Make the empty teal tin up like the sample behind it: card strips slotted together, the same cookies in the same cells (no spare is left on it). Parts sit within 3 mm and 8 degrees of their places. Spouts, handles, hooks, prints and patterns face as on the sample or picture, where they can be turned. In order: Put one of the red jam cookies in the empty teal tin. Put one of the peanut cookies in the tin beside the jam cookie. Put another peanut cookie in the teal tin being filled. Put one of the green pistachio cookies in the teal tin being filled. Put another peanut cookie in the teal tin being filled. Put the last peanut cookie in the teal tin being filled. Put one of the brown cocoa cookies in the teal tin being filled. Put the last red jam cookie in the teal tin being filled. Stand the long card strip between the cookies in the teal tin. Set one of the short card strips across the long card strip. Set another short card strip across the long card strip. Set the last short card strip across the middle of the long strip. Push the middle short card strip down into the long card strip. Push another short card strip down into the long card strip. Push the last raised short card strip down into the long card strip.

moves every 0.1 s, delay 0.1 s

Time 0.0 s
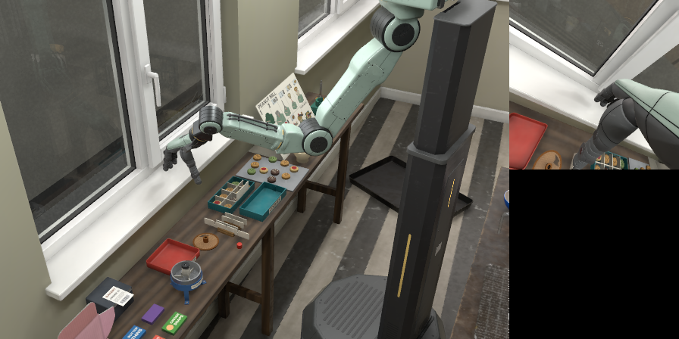C533 R436759645500600500422500562115t519487648i527625649m505626650r484626645e543726645

hold
Rm500498500
Ri497500500m500477498r500488501
Ri495500500m501448482r500451492
Ri493500499m502436455r502430465
Rm502455450r503442438
Rm502481465r503474446
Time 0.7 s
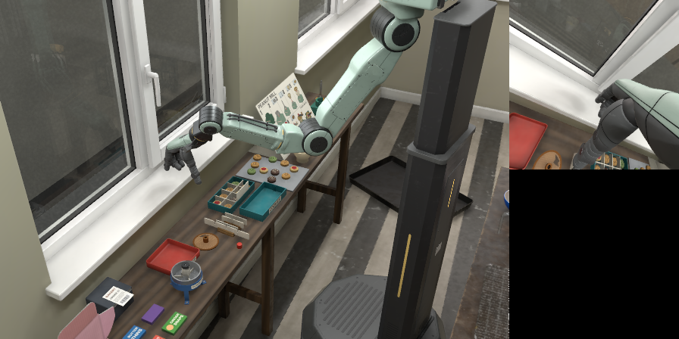C533 R436759645500600500422500562091t519487648i522623649m506571629r483574635e543726645

Rm501496487
Rm500499493r500500491
Ri500501500m500500495
R507502504500501500500t500503501i500497500m500500496
R517506511500503500500t500507501i500493500
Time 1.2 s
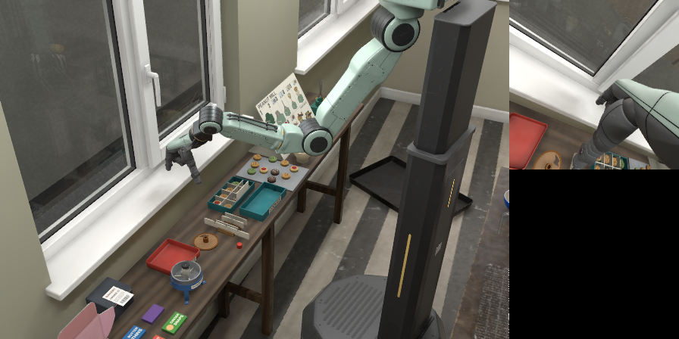C533 R436759645500600500422500562081t520487647i520621650m508553591r486548580e543726645

R527511519500505500500t500510501i500491500
R534513525500507500500t500511500i500491500
R537515528500509500500t500510500i500490500
R538517530500511500500t500510500i500490500
R537519532500512499500t500510500i500489500
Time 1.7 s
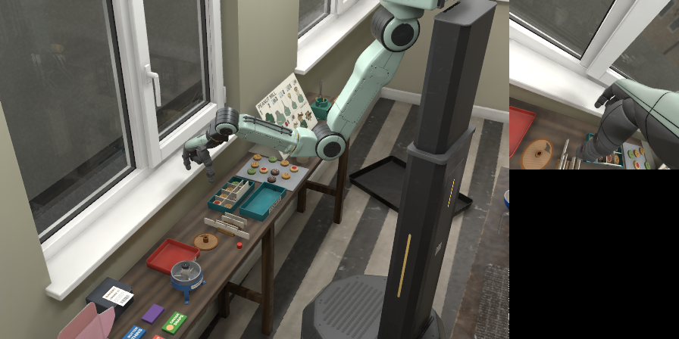C533 R451765656499600500429500570060t520501649i520607650m508553590r486548579e557734650

R535518533500512499500t500511500i500490500
R534518535501512499500t500511500i500489500
R533519536501513499500t500510500i500489500
R532520536500513500500t500510500i500495500
R531520537500513500500t500499500i500499500
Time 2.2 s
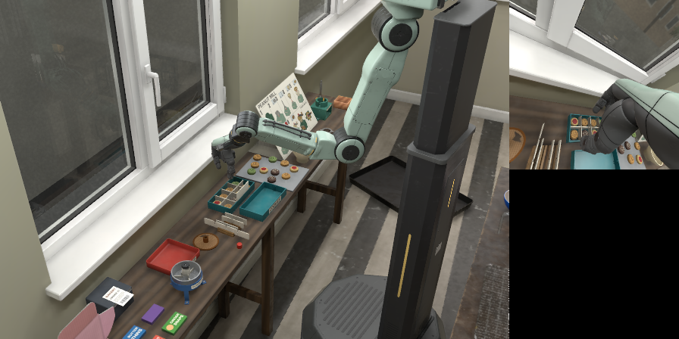C533 R471775674500600500447500585035t520517649i520590650m508553590r486548579e574740655

R529520537501513499500t500503499i500494499m500500499r500500499
R528520538501513499500t499500500i500498500m500500499r500500501
R527521539501513500500t500505500m501500500r500500501
R527521540501512500500t500504500i499501500m500500501
R525520539501511500500i500496500m499500500r500500499
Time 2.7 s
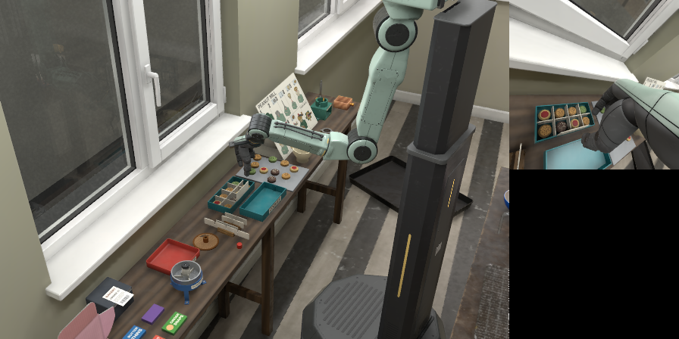C533 R487786695500600499470500595028t519522649i520586650m508552589r486548580e585742657

R524520539500510499500t501508499i501490499m500500497r500500497
R520518535501508499500t500499500i499500500m500501500r500500499
R517516529501507500500t499500500i499504500m500500501r500500501
R512512522501505500500
R507507514
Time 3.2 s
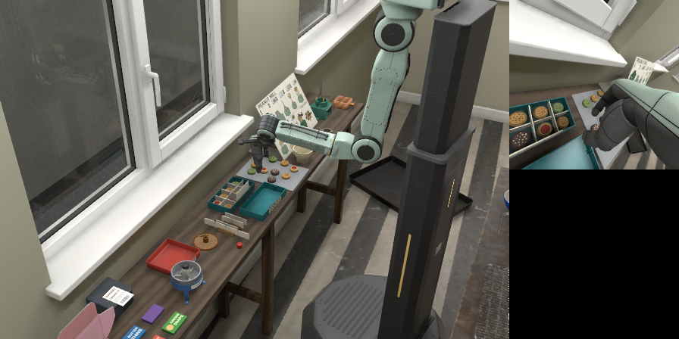C533 R500797714500600499487501599023t520526648i520584650m508553589r486548579e590743659

R504503507501501500500
R502502504
R501501502
hold
R500500500
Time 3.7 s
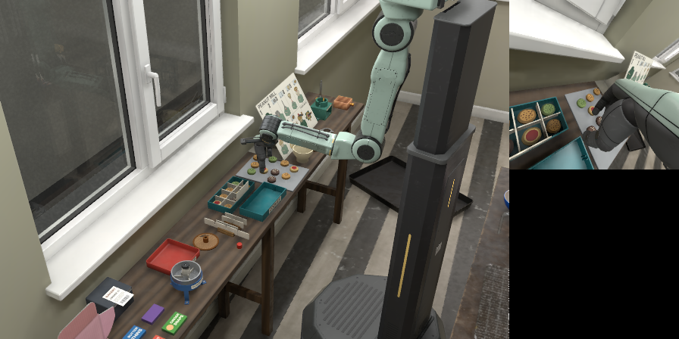C533 R502799719500600500489500599024t519526648i520586650m508552589r486548580e591743659

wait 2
R501505513
R503511526
R505516536
R505519541
R504519538
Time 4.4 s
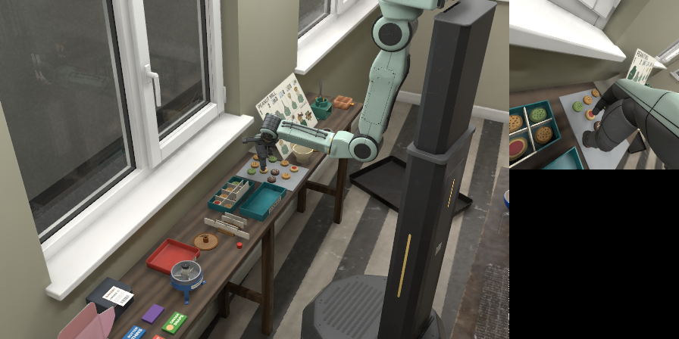C533 R504803728500600500489500599024t519526648i520586650m508552589r486548580e588743661

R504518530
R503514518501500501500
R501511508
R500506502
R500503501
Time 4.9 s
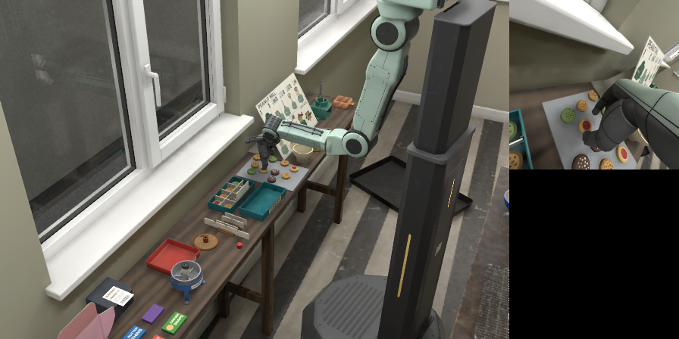C533 R506812742500600500489500599024t519526648i520586650m508552589r486548580e584742665

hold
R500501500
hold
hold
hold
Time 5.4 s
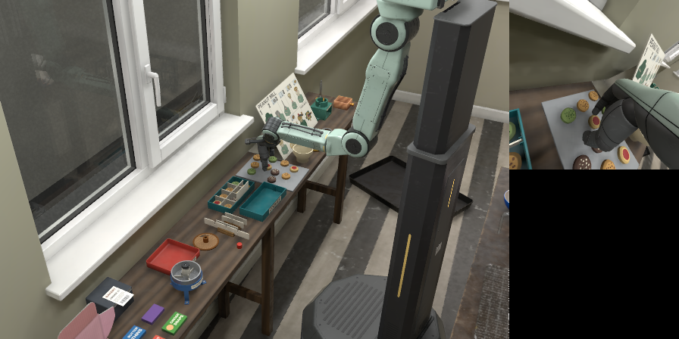C533 R506813742500600500489500599024t519526648i519586650m508552589r486548580e584742665

R506500509500503500500
R510500516500506500500
R509500515500505500500
R506500509500503500500
R504500505
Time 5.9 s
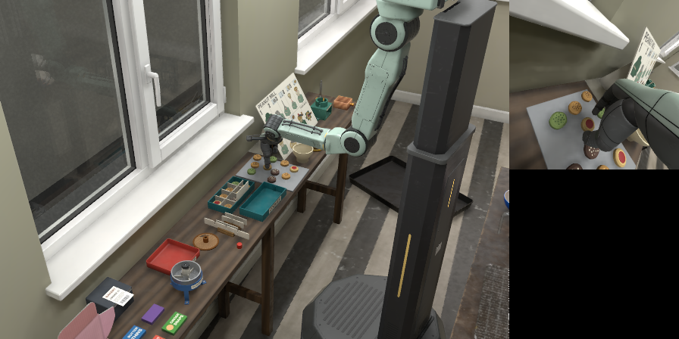C533 R509813748499600500495500600024t519526648i520586650m508552589r486548580e584742667

R502500502
R501500501
hold
hold
hold
R500507500
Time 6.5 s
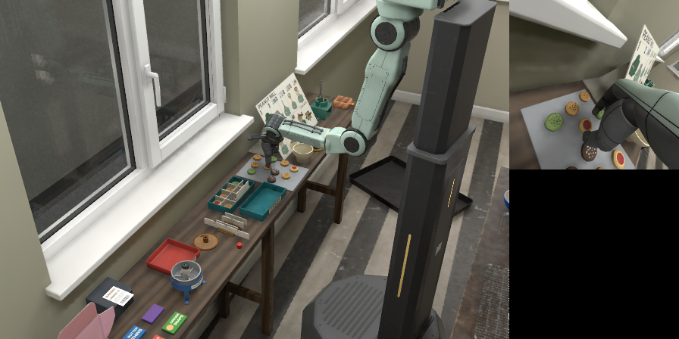C533 R510813749499600500496500600024t519526648i520586650m508552589r486548580e584742667

R500514501500501499500
R500514501
R499511500500500500500
hold
R500502500
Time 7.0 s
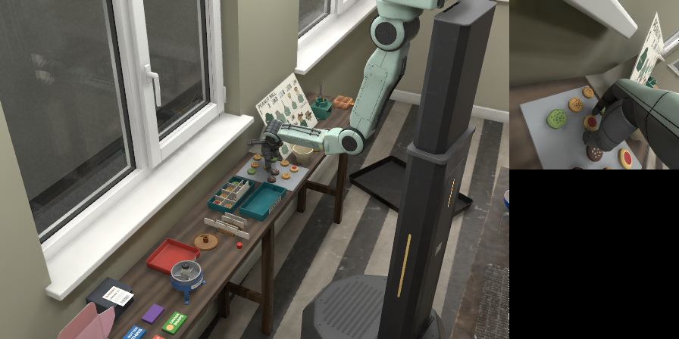C533 R510820749500600500497500600024t519526648i520586650m508552589r486548580e582741668

hold
R500500500
Rt500501500i500499500
Rt500505500i500496500
hold
Ri500495500
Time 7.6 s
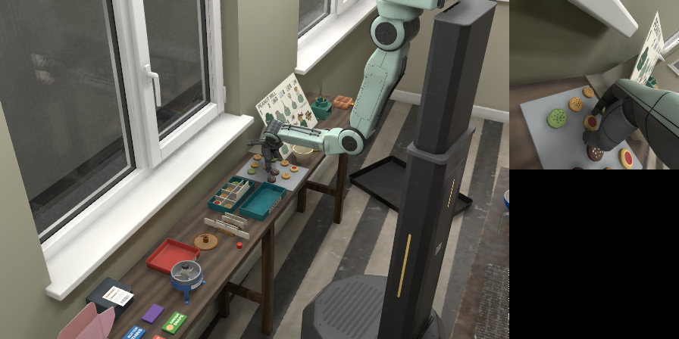C533 R510820749500600500497500600022t519528648i520585650m508552589r486548580e582741668

Rt500503500i500495500
Rt500499500i500499500
Rt501503499i501497499m500500499r500500499
Rt501506499i501495499m500500496r500500496
R500499500
R500492500i500495499m500500496r500500496
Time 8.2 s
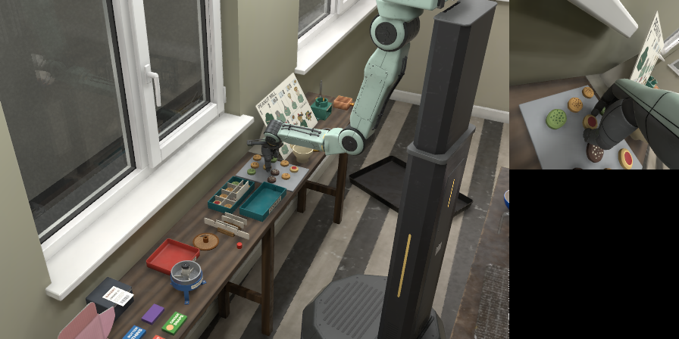C533 R510820749500600500497500600017t520531648i520582650m508552587r486548577e582741668

R500485499i500494499m500500496r500500497
R500479493t500506499m500500496r500500497
R500477485i501494499m500500496r500501497
R501484471m500500496r500501497
R502494459
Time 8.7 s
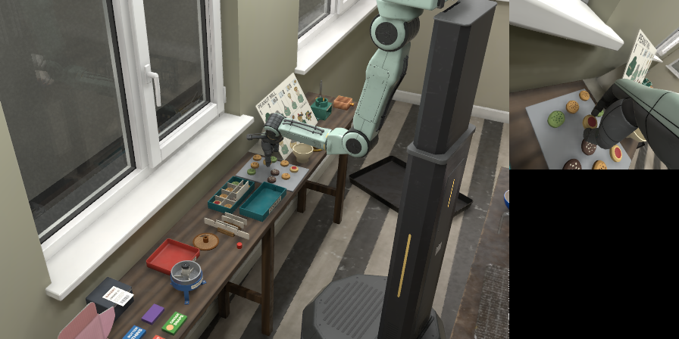C533 R510810744500600500497500600016t520532648i520581650m508552580r486549572e585742666

R503500453m500501498r500501498
R502501452
R502501453
R502501453
R502501454
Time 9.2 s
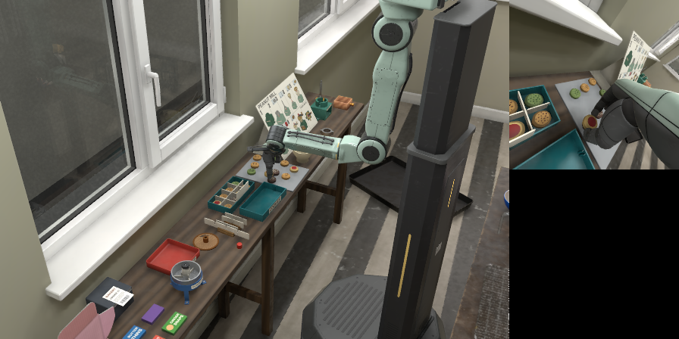C533 R511809719500600501497499600017t520532648i520581650m508553578r486550570e595743657

R502501457
R501502463
R501503471
R501504482
R500504490
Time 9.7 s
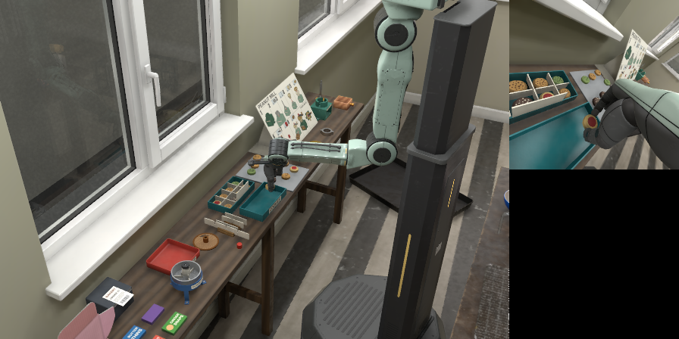C533 R511810699500600501497499600017t520532648i520581650m508553578r486550570e601743655

R500504495
R500503498
R500501499
hold
hold
hold
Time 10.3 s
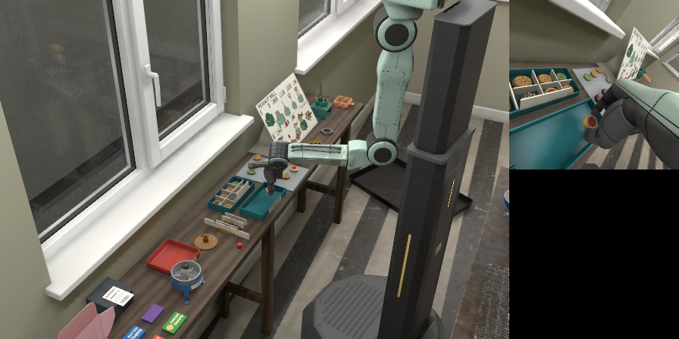C533 R511811697500600500497500600017t520532648i520581650m508553578r486550570e601743656

R500506500
R500512499
R500515499
R500515500
R500512500
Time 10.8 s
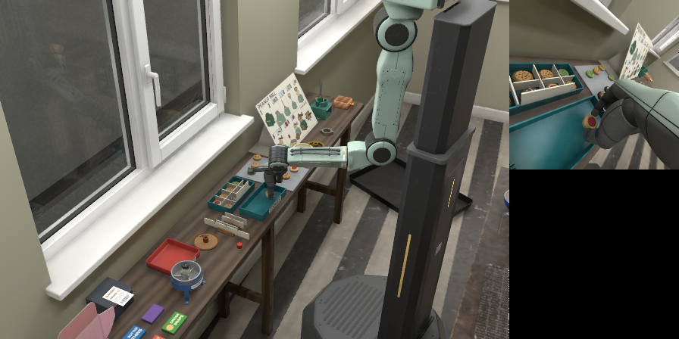C533 R511817696500600500497500600017t520532648i520581650m508553578r486550570e600743656

R500507500
R500504500
R500503500
hold
hold
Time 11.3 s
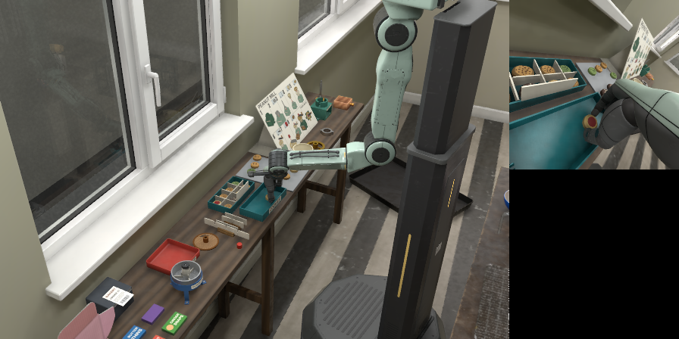C533 R511820696500600500497500600017t520532648i520581650m508553578r486550570e599743656

hold
Rt500503499i500497499
Rt501500500i500499500
Rt500499500i500501500
hold
Rt500499500i500501500
Rt500499500i500501500
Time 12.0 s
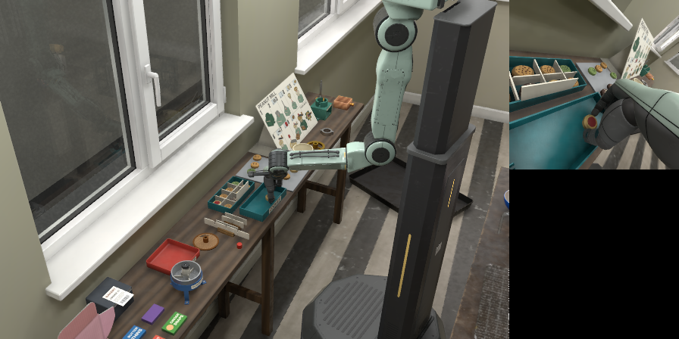C533 R511820696500600500497500600019t520530649i520583650m508553578r486550570e599743656

Rt500496500i500504500
Rm500499503r500499503
Rm500499507r500499506
Rm500500507r500499507
R500497500m500500507r500499506
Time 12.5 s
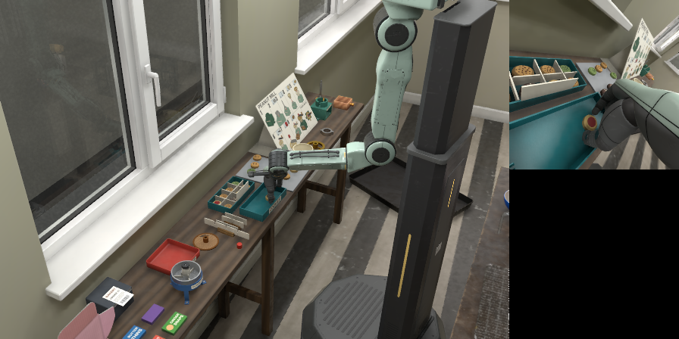C533 R511820696500600500497500600024t520526648i520587650m508552583r487549574e599743656

R500490500m500500503
R501486500m500500503r500500502
R501487500m500500502
R500491500m500500502r500500501
hold
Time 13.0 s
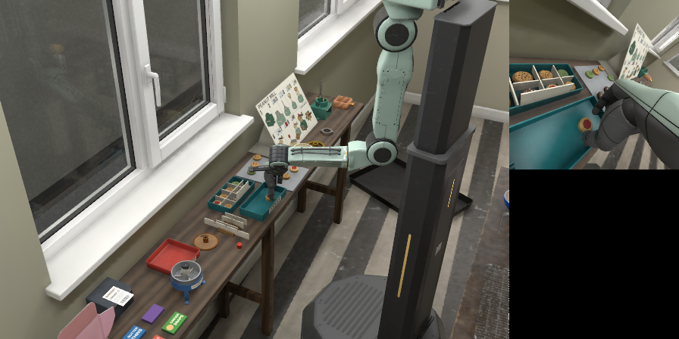C533 R511815696500600500497500600024t520526648i520587650m508552588r487549579e601743656

hold
hold
R497499499500497500500t500503500i500496500
R495499498500494500500t500506500i500493500
R494500497500492500500t500509500i501490500
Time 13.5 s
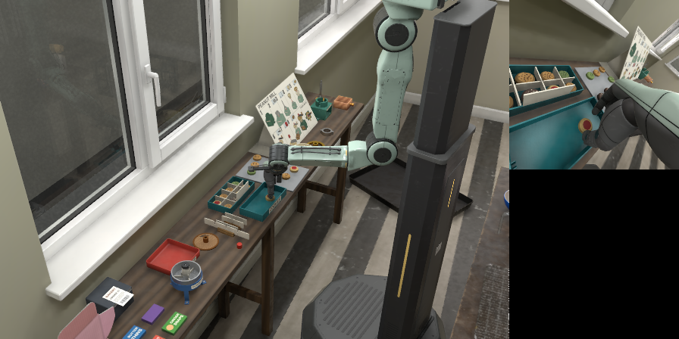C533 R510814696500600500494500600022t520528648i520585650m508552589r487548579e601743656

R493501497500490500500t500511500i501489500
R493500497500489500500t500510500i501494500
R494500497500488501500t499503500i500494500
R494501497500488501500t499503500i500496500
R495502497500490500500t500501499i500497499
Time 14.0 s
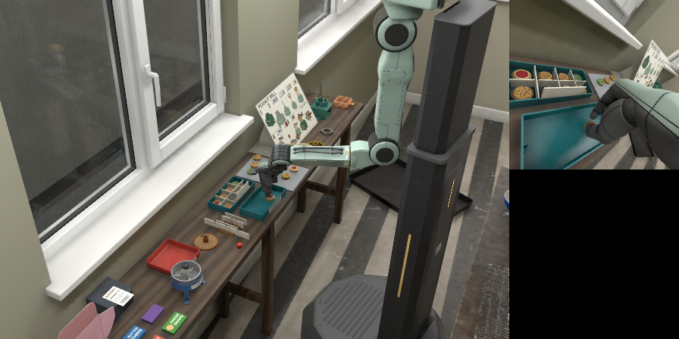C533 R507814694500600500474500596004t519539649i521573650m508552589r487548579e603743655

R495503498500492500500t501507498i501493498m500500498r500500498
R496506498500494500500t500501500i500499500m500500501r500500501
R498508499t500501500i500498500m500500501r500500501
R499509499500499501500t500506499i501494498m500500498r500500498
R500509500t500499501i500502501m499500500r500500501
